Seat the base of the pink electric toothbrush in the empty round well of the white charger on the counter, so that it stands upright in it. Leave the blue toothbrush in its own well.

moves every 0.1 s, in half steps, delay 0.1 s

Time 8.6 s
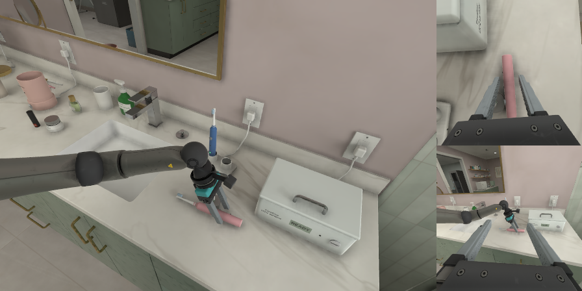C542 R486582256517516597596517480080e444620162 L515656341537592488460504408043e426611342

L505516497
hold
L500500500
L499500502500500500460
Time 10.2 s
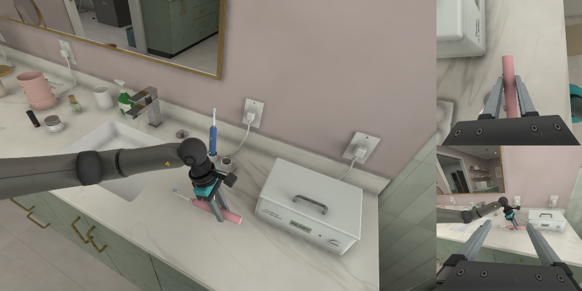C542 R486582256517516597596517480080e444620162 L514647337538592488460504408026e426610342

L500476506508506502500
L500454513515512505500
L500448519522518505500
L498454520527522507500
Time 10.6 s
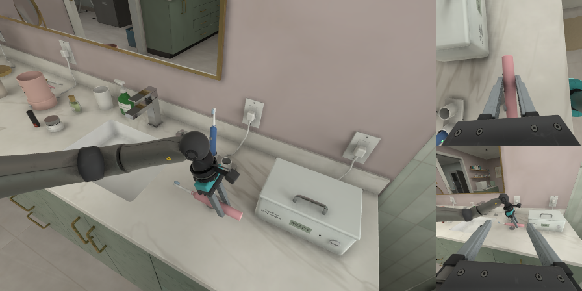C542 R486582256517516597596517480080e444620162 L514640339534594494453512413026e429605344

L497456522529524507500
L496458524529524507500
L495462528529522507500
L497464528527522507500
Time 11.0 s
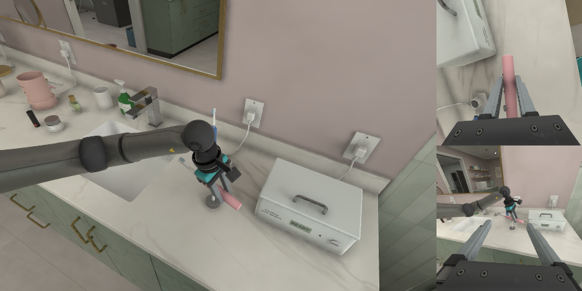C542 R486582256517516597596517480080e444620162 L513631345529595510437527427026e432598345

L497466528527522507500
L497468528529522507500
L498470531529524507500
L498472533529524507500
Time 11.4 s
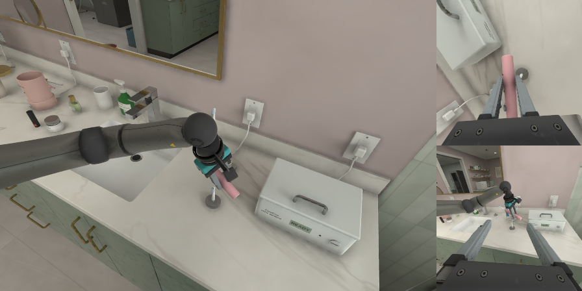C542 R486582256517516597596517480080e444620162 L512624351527593525425537446026e434592346

L497474535529522507500e496470513
L497476535529522507500e494474513
L500478534527524507500
L500482534527524507500
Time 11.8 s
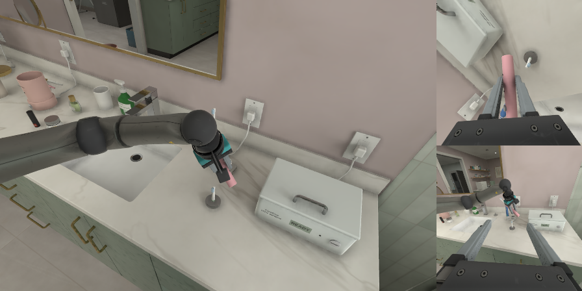C542 R486582256517516597596517480080e444620162 L511618359527587540415541468026e432587349

L499484535529522507500
L499486535530522505500
L501488536528522505500
L501490536527524507500
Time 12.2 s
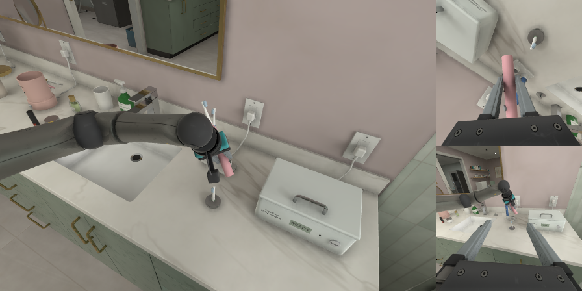C542 R486582256517516597596517480080e444620162 L511615366531578553409541493026e430585351

L501494536529522507500
L502496534529522507500
L504500535529524507500
L504502535529524507500
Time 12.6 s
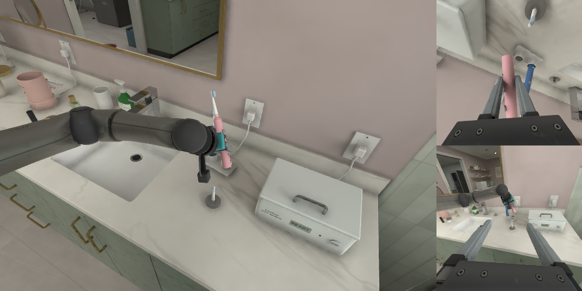C542 R486582256517516597596517480080e444620162 L512615374537568564408534517026e426585354

L504504533527522507500
L504506533528522505500
L505510529530524505500
L505512529529524507500
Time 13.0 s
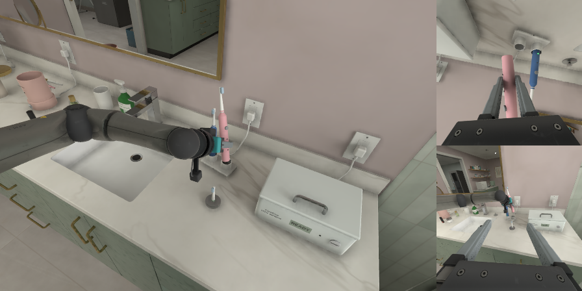C542 R486582256517516597596517480080e444620162 L513616381546555570411523539026e421586357

L507516530527522507500
L509518526527522507500e480496510
L508518520523520505500e493470510
L510516514520516504500e502452507
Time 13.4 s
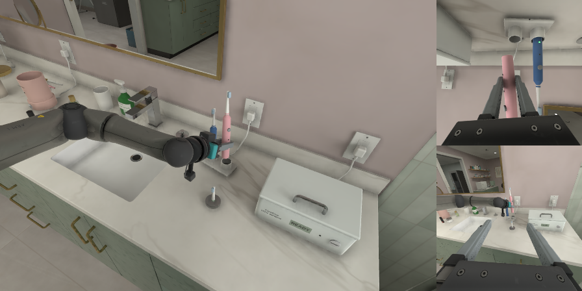C542 R486582256517516597596517480080e444620162 L515620387555543572418509557026e418584359

L508516515518514504500e512440502
L508528521514510502500e523440493
L508542528508506502500e536454484
L509544524e538478481
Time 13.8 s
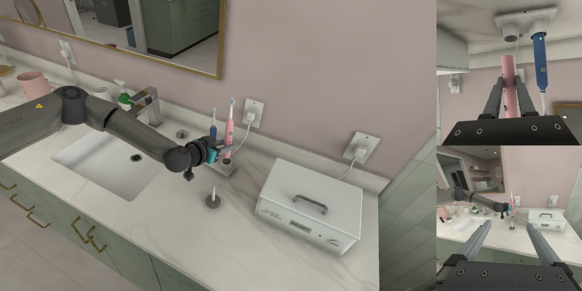C542 R486582256517516597596517480080e444620162 L517626391560537571423501564026e423573357

L507538517501500503500e531494483
L503522509e518500489
L501508503e508502496
Le503500499
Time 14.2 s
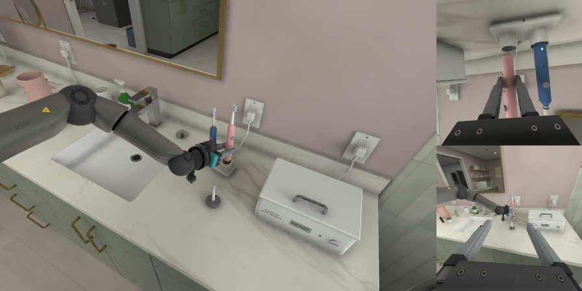C542 R486582256517516597596517480080e444620162 L518632394559537571423500564026e427572355

hold
hold
L497506503
L496514507e508498496
L495520509e513498494
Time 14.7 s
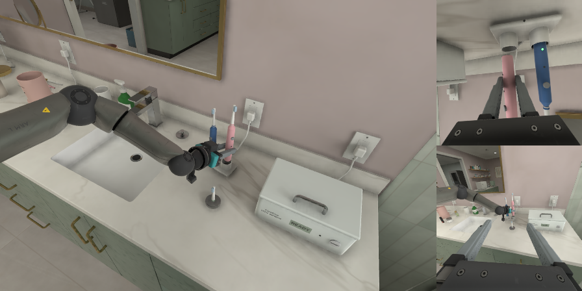C542 R486582256517516597596517480080e444620162 L518633394559537571423500564026e428572354

L499518504e515500492
L499520502e516502490
L500520500e516500488
L498522499e519502487
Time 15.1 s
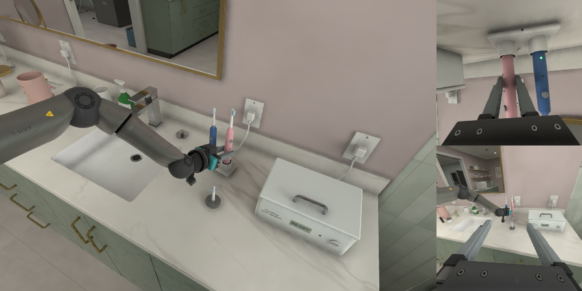C542 R486582256517516597596517480080e444620162 L517637396559537571423500564026e431572352

L498520499e516504488
L501520498e514504488
L500518500e514508490
L500512500
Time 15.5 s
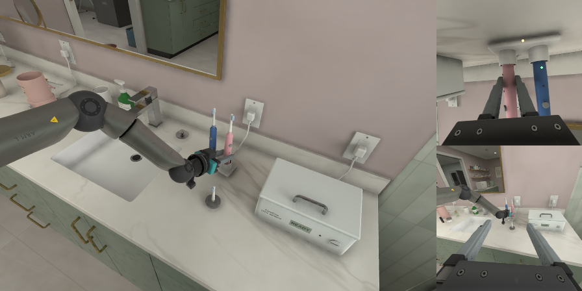C542 R486582256517516597596517480080e444620162 L518641395559537571423500564026e434573349

hold
hold
L498504499500500500520
hold
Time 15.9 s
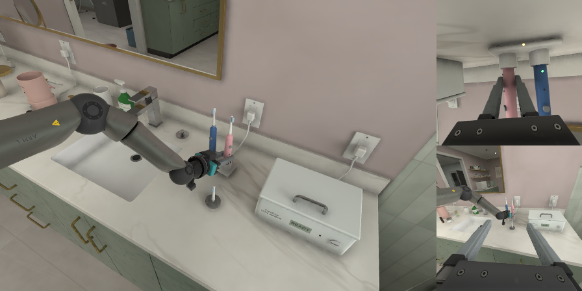C542 R486582256517516597596517480080e444620162 L518642395560537571423500564026e434574349

L500502500
hold
L500498500
L488490486
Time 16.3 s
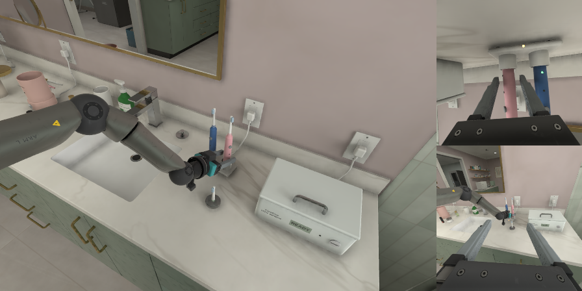C542 R486582256517516597596517480080e444620162 L517643395560537571423500564046e434574349

L474476469
L463460457
L456448452500500500524
L456440452e459458525
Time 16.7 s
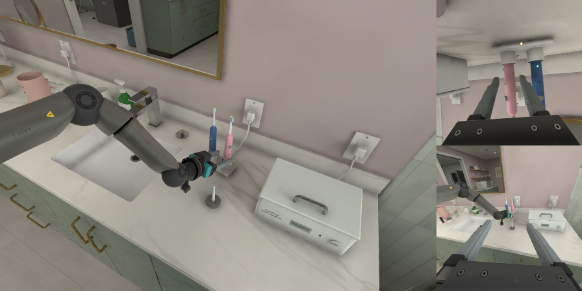C542 R486582256517516597596517480080e444620162 L511636388560537571423500564046e428565353

L460434456e449472528
L468436462e447490529
L476444471e452500525
L486464485502500501500e472504514
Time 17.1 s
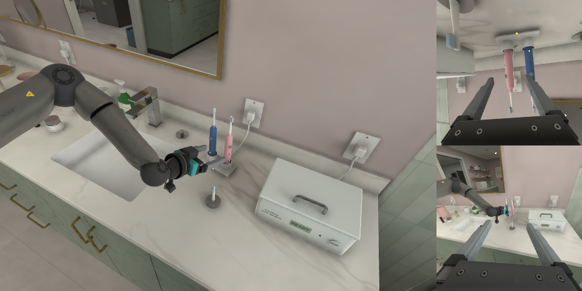C542 R486582256517516597596517480080e444620162 L503623378560537571423501564070e418561359

hold
hold
hold
L500500500
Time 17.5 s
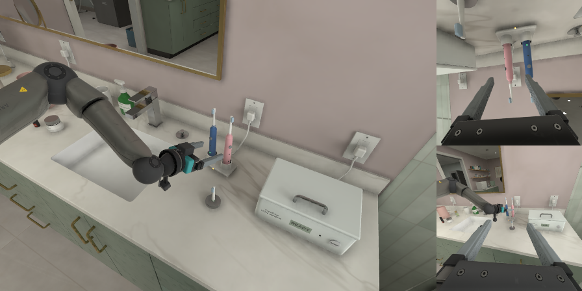C542 R486582256517516597596517480080e444620162 L502620377559537571423500564070e416562360

hold
hold
hold
hold
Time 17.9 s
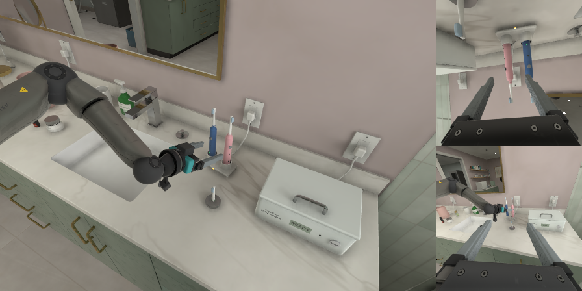C542 R486582256517516597596517480080e444620162 L502620377559537571423500564070e416562360

hold
hold
hold
hold
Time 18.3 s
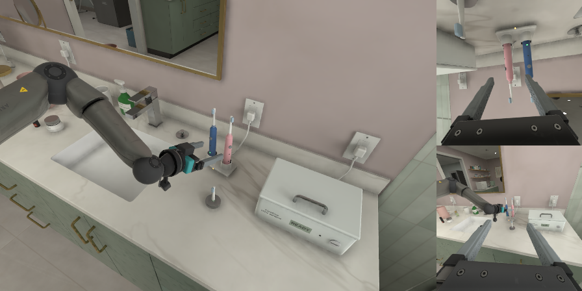C542 R486582256517516597596517480080e444620162 L502620377559537571423500564070e416562360

hold
hold
hold
hold
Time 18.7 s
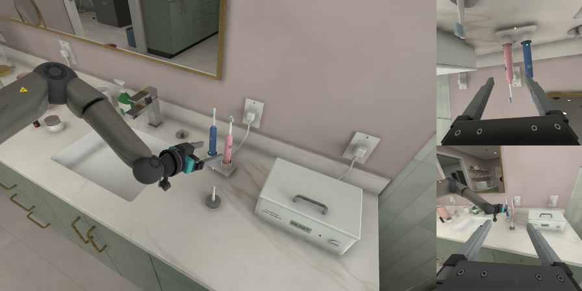C542 R486582256517516597596517480080e444620162 L502620377559537571423500564070e416562360

done
